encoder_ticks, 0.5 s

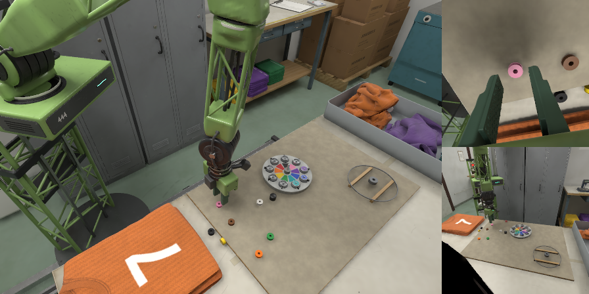R joints 7 58 129 -1 -8 -56, 655 -69 46, 0 0 -100, 76 -65 0, 33. Torso joints 849. Base. Camera 779 -555 741, -18 71 -68, 97 24 -1
2124,2713,3516,2041,1962,1415,33,849,0,0,2048

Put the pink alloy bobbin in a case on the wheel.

2127,2726,3516,2052,1951,1401,33,849,0,0,2048
